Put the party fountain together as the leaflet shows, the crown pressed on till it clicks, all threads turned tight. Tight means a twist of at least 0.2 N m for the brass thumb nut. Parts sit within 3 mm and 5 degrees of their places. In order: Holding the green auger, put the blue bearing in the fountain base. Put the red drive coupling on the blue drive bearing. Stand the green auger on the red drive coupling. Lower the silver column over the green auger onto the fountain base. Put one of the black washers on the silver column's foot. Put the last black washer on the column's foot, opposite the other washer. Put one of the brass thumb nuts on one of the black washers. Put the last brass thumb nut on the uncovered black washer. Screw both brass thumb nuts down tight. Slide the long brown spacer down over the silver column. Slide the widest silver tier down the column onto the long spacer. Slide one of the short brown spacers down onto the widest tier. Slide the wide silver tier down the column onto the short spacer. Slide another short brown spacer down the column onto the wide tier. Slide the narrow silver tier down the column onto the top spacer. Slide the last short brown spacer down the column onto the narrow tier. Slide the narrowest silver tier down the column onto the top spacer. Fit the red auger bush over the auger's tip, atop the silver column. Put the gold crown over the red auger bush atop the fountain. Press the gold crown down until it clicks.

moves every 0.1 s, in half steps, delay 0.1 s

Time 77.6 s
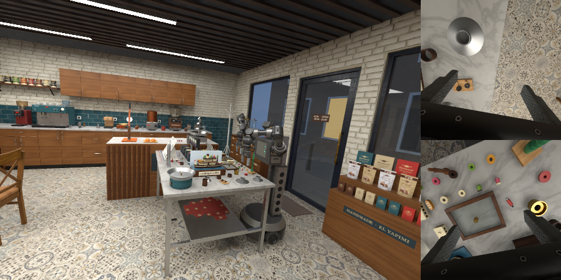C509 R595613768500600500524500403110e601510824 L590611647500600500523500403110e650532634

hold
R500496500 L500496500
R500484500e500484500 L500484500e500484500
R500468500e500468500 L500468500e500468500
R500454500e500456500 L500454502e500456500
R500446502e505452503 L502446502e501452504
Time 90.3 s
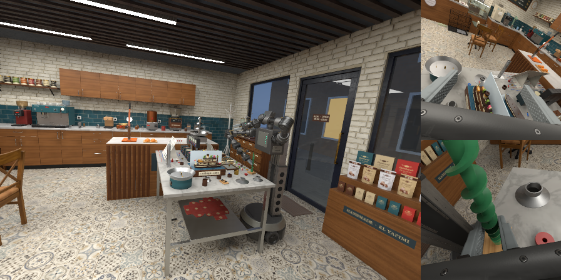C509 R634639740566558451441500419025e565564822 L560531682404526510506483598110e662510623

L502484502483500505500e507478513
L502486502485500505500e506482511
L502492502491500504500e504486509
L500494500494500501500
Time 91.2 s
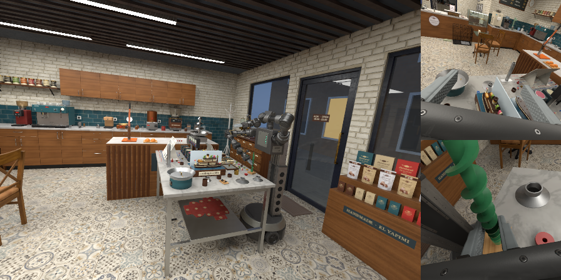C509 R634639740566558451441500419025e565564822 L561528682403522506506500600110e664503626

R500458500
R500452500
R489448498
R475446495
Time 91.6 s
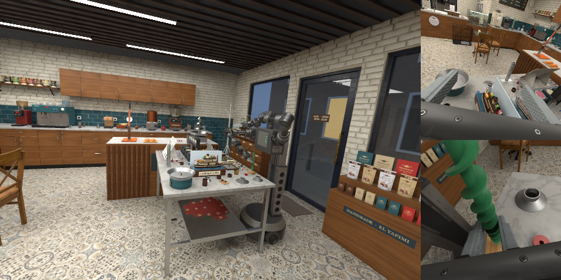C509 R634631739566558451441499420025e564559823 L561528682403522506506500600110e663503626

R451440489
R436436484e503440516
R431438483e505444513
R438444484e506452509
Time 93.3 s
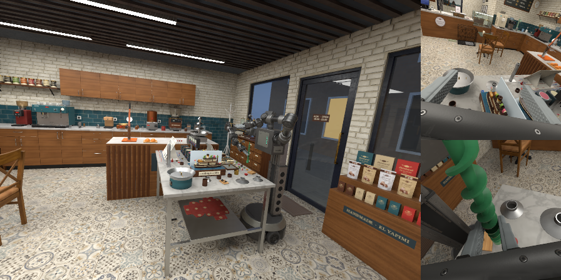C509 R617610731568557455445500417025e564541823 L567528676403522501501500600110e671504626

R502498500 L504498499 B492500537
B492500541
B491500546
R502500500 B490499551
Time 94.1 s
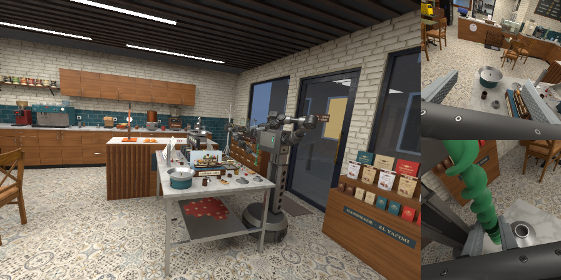C509 R638610715578558475470500405025e562541791 L605528648406522474474500596110e716504628

R500500500 B485499570
B485499574
B484499577
B484499580
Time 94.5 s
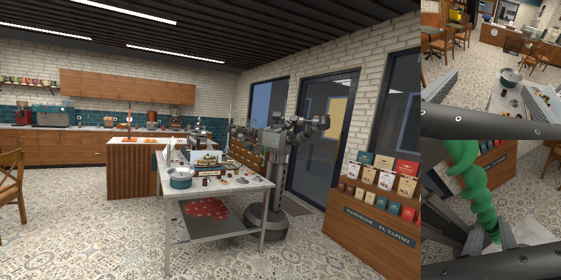C509 R656610708581557492490500400025e566541766 L637528635413522455454500589110e750504638

L502498502 B483499581
B483499583
B482498586
B482498588
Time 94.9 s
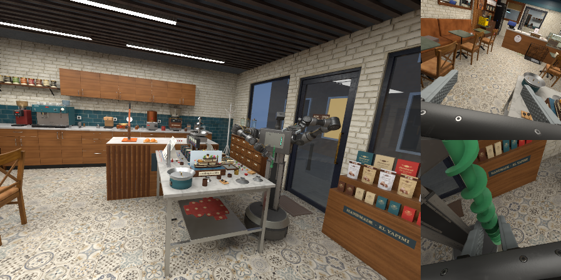C509 R679610703581558512514500401025e576541739 L678528628427522436434500575110e786504658

B482498587
B482498587
B482498588
B482498589
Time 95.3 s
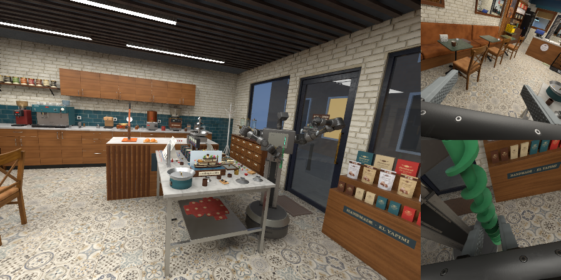C509 R703610705575558532540500408025e595541713 L722528632446522419417500556110e818504689

B482498589
B482498589
B482498588
R500498502 B482498586
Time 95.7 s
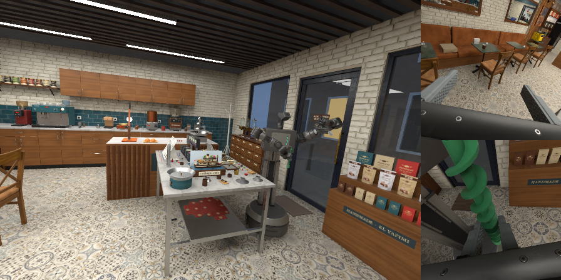C509 R727610713564558551562500422025e620541692 L763528648468522408405500532110e842504727

B482498584
B483498584
B484498581
B484498578
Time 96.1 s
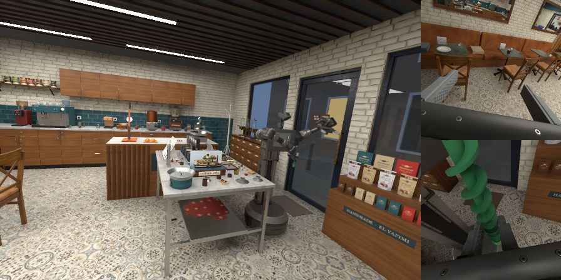C509 R746610726550558565580500439025e649541680 L798528672492522403400500508110e855504769

B484498575
B485498574
B486498569
B487498565
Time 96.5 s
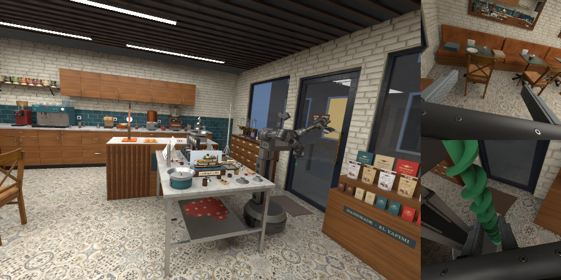C509 R760610742534558574591500459025e676541675 L823528701514522404401500486110e857504808

B488498561
B489498558
B489498554
R498500498 L498500498 B490498550
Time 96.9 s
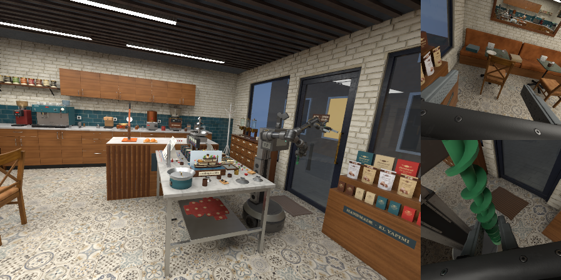C509 R769610756520558579597500475025e699541675 L838528727531522408405500468110e852504840

B491498545
B492499541
B493499536
B494499531
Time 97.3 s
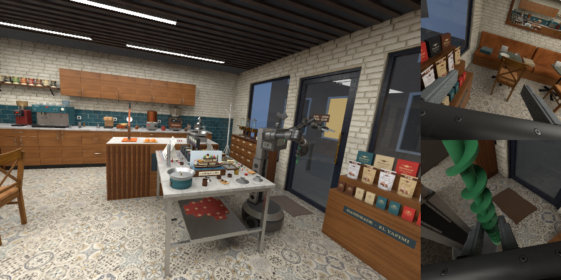C509 R773610767510558581599500488025e715541678 L845528747543522412410500456110e844504862

B495499526
L500500498 B496499521
B498499516
L499500496 B499499511
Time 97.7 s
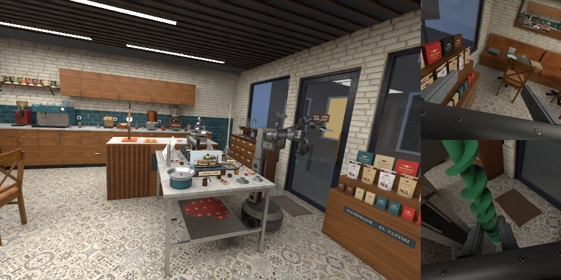C509 R775610774504558582600500495025e724541681 L848528758549522415413500450110e839504874

R499500496
L499500496 B501499502
B504499498
B508499495
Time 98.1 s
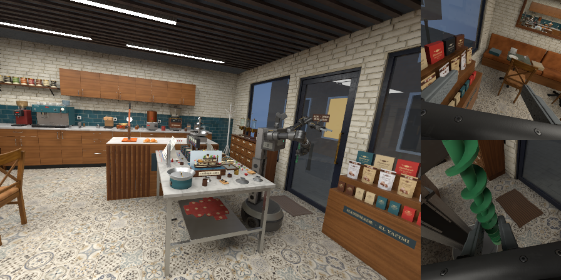C509 R775610774504558582600500496025e726541681 L849528759549522416414500449110e838504876

B512499493
B515499493
B519499492
B522499490
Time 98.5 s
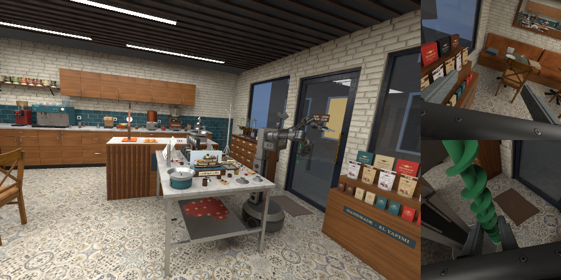C509 R777610768507558581600500492025e724541678 L850528750546522414412500453110e843504868

B525499490
B529499488
B532499486
R502500498 B535499485
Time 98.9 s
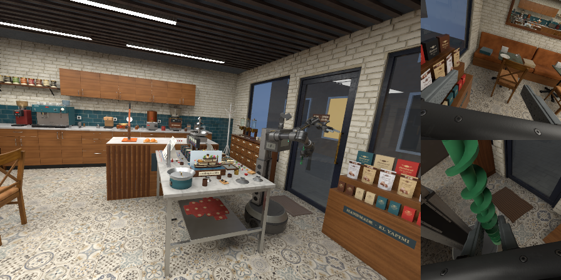C509 R782610755512558581599499485025e723541669 L853527733540522411409500459110e853504852

B538500482
B541500480
B544500476
B548500471
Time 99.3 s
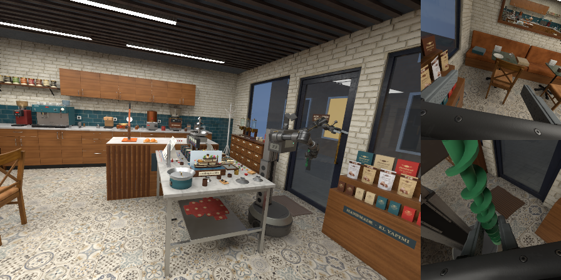C509 R788610737519558580597500477025e722541657 L857528709533522408406500466110e866504829

B550500469
L499500496 B552500465
L498500498 B555499461
B558499458
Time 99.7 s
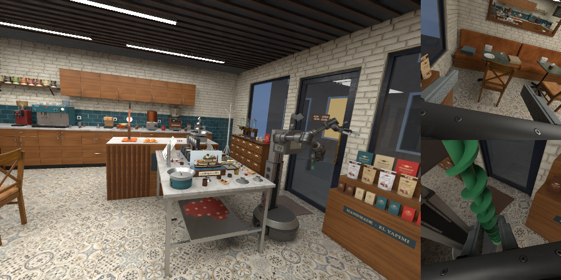C509 R793610713527558577594500467025e719541641 L859528678523522405403500476110e881504797

R498500498 L497500496 B560499456
B562499454
B565498449
B567498447
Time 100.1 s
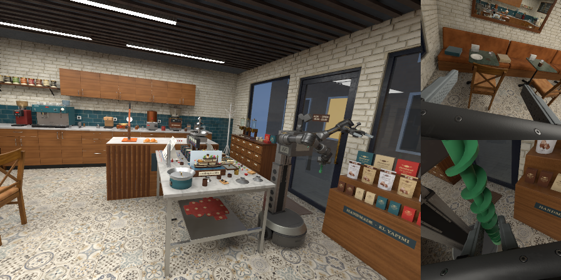C509 R796610684537558573589500455025e713541622 L857528639510522403401500489110e893503755

B568498446
B569497445
B571497443
B573497443
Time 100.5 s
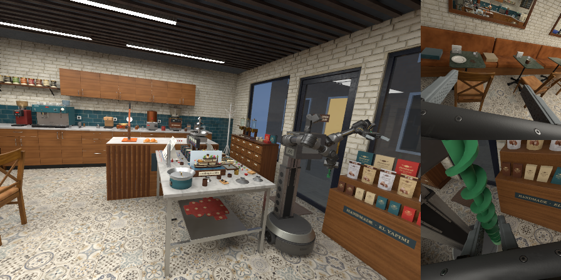C509 R794610650548558566581500441025e703541602 L847528596494522403400500506110e901503706

B575497442
B575496440
L496500499 B576496440
R496498501 B578496439
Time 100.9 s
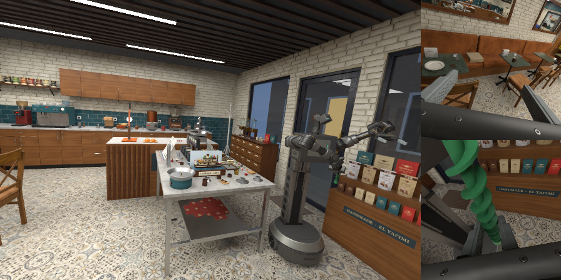C509 R786610614559558557570500428025e688541583 L829528552478522405403500522110e901503652

B577496441
B578495439
B579495439
B580495439
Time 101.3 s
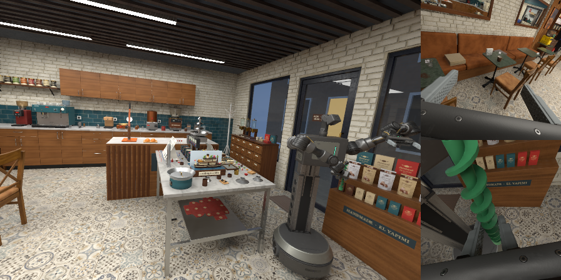C509 R770610579568558545556500417025e668541566 L801528510461522411408500540110e890503595

B579496442
B579495440
B579495439
B578495440
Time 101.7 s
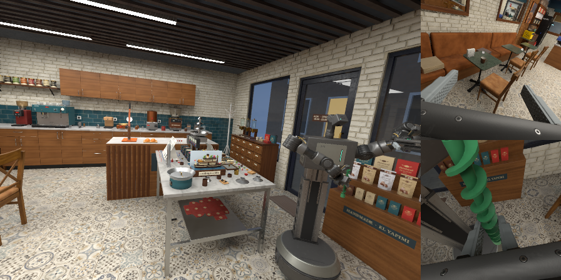C509 R748610546575558532540500408025e646541552 L767528473446522419417500555110e870503541

B579496442
B577496442
B576495442
B575495442
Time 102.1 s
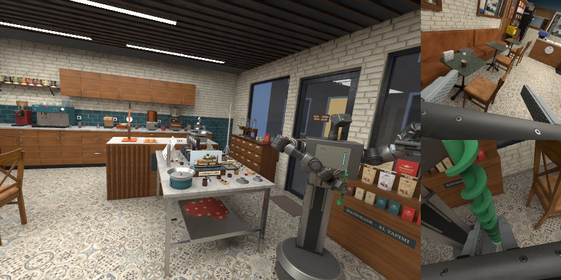C509 R722610518580558519523500403025e622541542 L728528443433522429428500569110e840503492

B575496444
B573496446
B570496446
L503498504 B570496447
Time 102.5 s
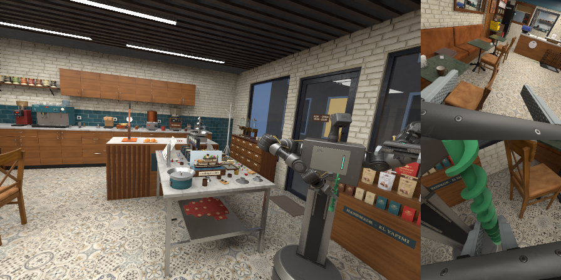C509 R693610497582557505507500400025e598541537 L685528422422522442440500580110e805503451

B568496450
B565496451
B563497453
B561497456
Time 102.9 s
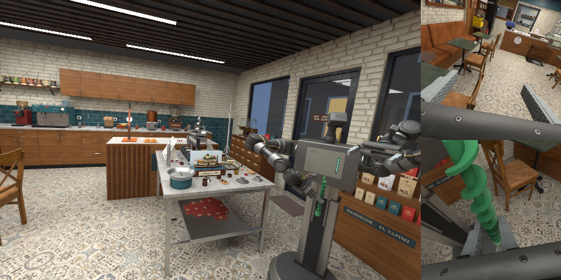C509 R663610482581557492491500400025e575541536 L644528409414522455454500589110e766503418

B559497457
B557497458
B555498462
B551498465
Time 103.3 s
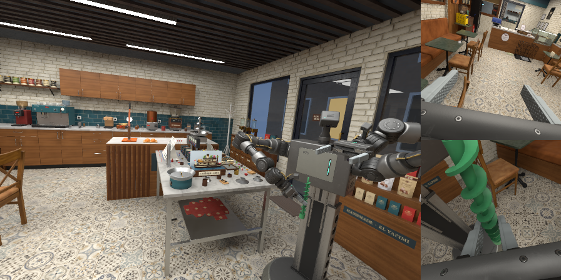C509 R636610473580558482478500403025e556541539 L607528403408522467466500594110e728503395

B549498466
L504498501 B546498467
B543499470
B539499473
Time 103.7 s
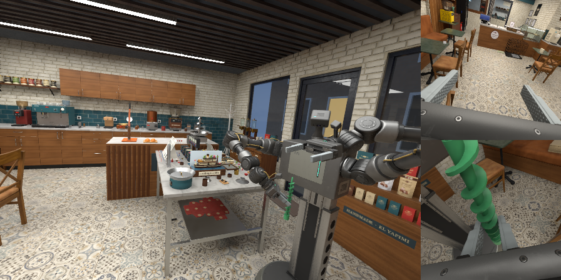C509 R612610468577558473467500406025e540541542 L577528402405522477476500597110e695503380

B537499475
B534499476
B531499480
B527500482
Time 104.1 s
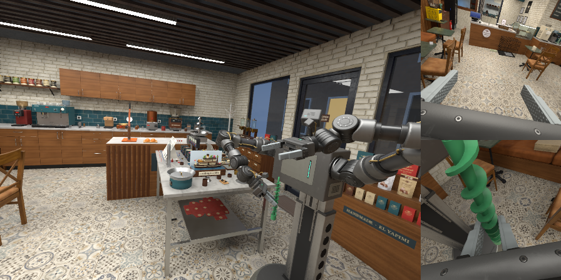C509 R594610466575557467460500409025e528541546 L554528403404522485484500599110e669504372

R504498499 L504498501 B524500485
B520500487
B517500488
R502500502 B513500490
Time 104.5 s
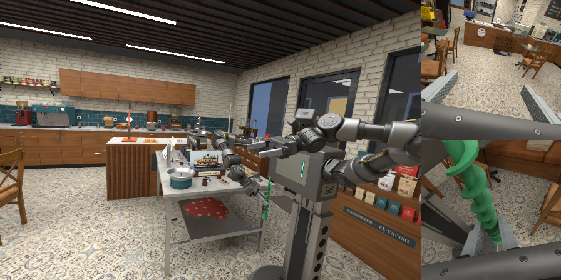C509 R584610465573557463456500410025e520541548 L540528404403522489489500599110e652504367

B510500491
B507500493
hold
B502500498
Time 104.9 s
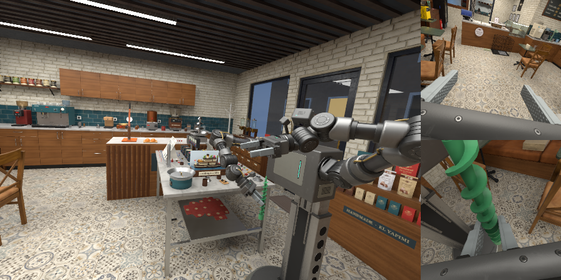C509 R579610465573557462454500411025e517541549 L534528405403522491491500600110e645504365

B503500497
B507500496
B511500495
B515500495
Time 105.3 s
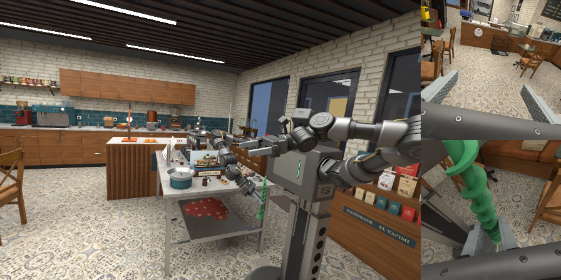C509 R578610465572558461453499412025e516541550 L533527405403522492492500600110e642504365

B518500495
B521500495
B525500494
B528500493
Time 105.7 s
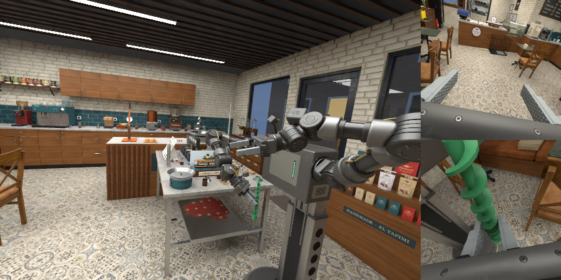C509 R569610463571558460451500413025e510541550 L523528405403522494494500600110e633504362

B531500491
B534500490
B537500488
B541500487
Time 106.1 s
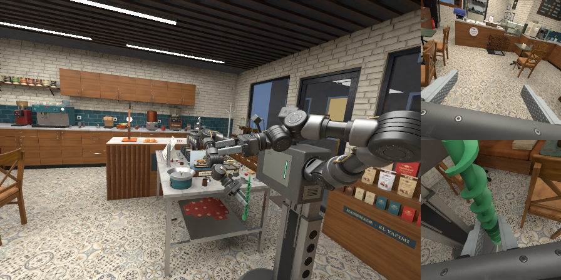C509 R555610461570558458449500414025e499541549 L507528403403522496496500600110e617504358

B544500485
B547499484
B549499483
B552499483
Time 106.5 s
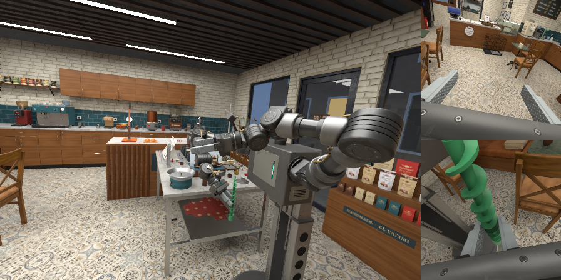C509 R536610458568558455445500416025e484541548 L485528403402522501501500600110e594504353

L498500500 B554499484
B556499481
B560499481
B562499480
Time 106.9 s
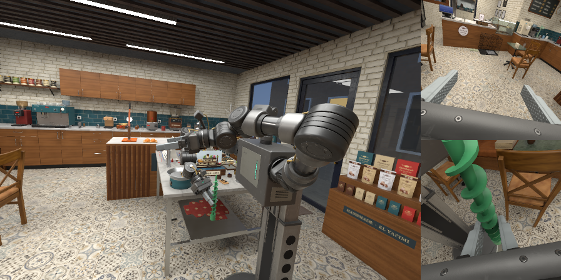C509 R512610456566558451441499419025e465541549 L459527403403522506506500600110e565504348

L496500503 B565499479
B566499478
L498500502 B568499477
B569498477
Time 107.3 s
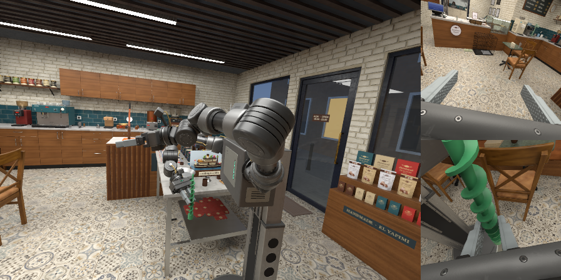C509 R483610455563558448436500423025e442541551 L426528406403522512512500599110e530503344

B571498476
B573498477
B574498477
B576498476
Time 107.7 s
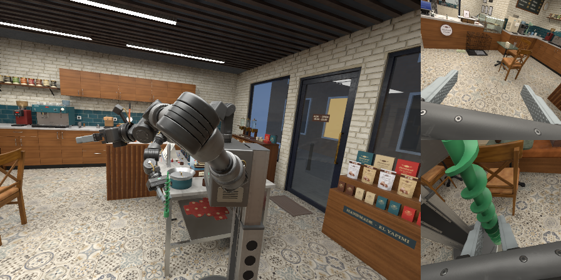C509 R452610456559558443431499428025e418541555 L392528412404522519519500598110e491504343

B576498476
B576498476
B578498475
R498500502 B578498475
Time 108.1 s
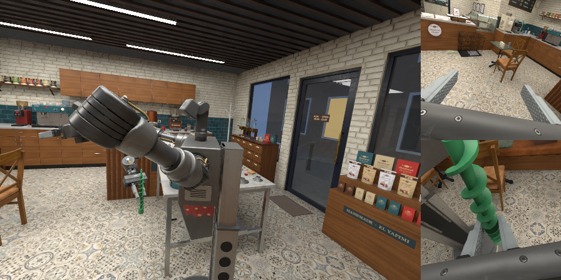C509 R418610460554558439426500433025e392541561 L355528420406522526526500596110e449504344

B579498475
B580498474
B579498475
B580498474
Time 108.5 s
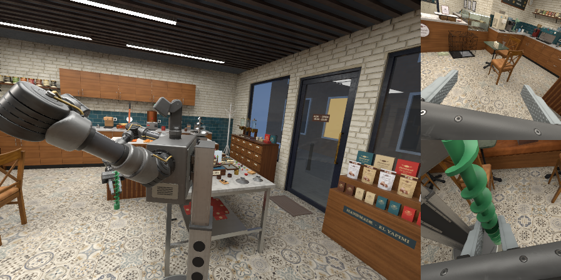C509 R383610467550558435421500439025e365541569 L317528431408522533534500594110e406504348

B579498474
B578498474
B578498475
B578498475
